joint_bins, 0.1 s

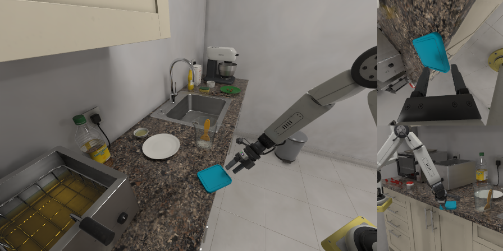R joints -1 35 122 74 43 -56, 495 127 44, 10 65 -75, -12 -74 -66, 44. Camera 192 448 554, 76 -30 -58, -37 -93 0

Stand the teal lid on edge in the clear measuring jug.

132 138 121 126 142 120 164
